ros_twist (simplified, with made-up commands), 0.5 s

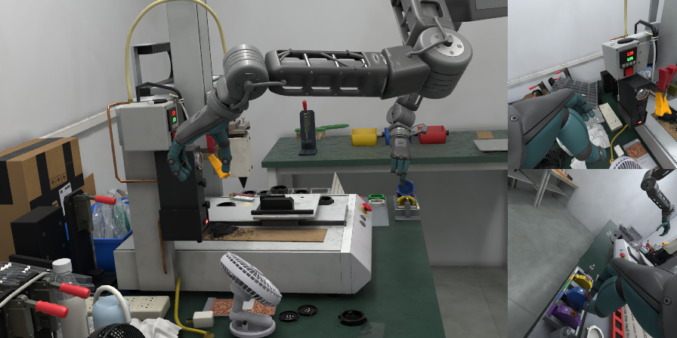R 264 -262 93, 6 12 -99, -45 89 8, 1, tips 16 35 125, 16 58 125, 7 44 66, -10 42 59. L 230 690 367, 16 -29 -94, -88 -48 0, 60, tips 15 -9 125, 21 -84 125, 5 -84 125, -13 -85 122. Base. Camera -530 1502 629, 60 -76 -24, -79 -61 -7

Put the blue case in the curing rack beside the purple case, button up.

right_twist: {linear: {x: -0.004, y: 0.009, z: -0.022}, angular: {x: 0.00, y: 0.00, z: 0.00}}
right_gripper: {position: 0.000}
right_thumb: {thumb_x: 0.000, thumb_y: 0.000, thumb_z: 0.000}
right_index: {index_x: 0.000, index_y: 0.000, index_z: 0.000}
right_middle: {middle_x: 0.000, middle_y: 0.000, middle_z: 0.000}
right_ring: {ring_x: 0.000, ring_y: 0.000, ring_z: 0.000}
left_twist: {linear: {x: 0.000, y: 0.000, z: 0.000}, angular: {x: 0.00, y: 0.00, z: 0.00}}
left_gripper: {position: 0.060}
left_thumb: {thumb_x: 0.000, thumb_y: 0.000, thumb_z: 0.000}
left_index: {index_x: 0.000, index_y: 0.000, index_z: 0.000}
left_middle: {middle_x: 0.000, middle_y: 0.000, middle_z: 0.000}
left_ring: {ring_x: 0.000, ring_y: 0.000, ring_z: 0.000}
cmd_vel: {linear: {x: 0.000, y: 0.000}, angular: {z: 0.000}}
